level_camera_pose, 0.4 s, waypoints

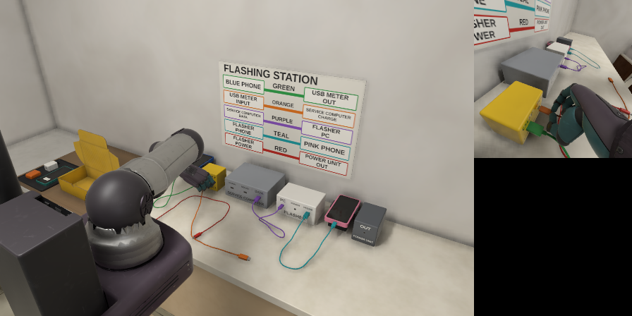R -130 754 1173, 29 89 35, 85 -8 -52, 0, tips 17 38 106, 19 54 108, 7 45 63, -10 43 56, -22 42 51. Base. Camera 1723, -1 47 88, 100 2 0
R468688543529589535585492448000t500500500i500500500m500500500r500500500l500500500 B500500500

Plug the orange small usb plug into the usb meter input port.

R468688544530589535585492448000t502508496i502491494m500500499l501499501
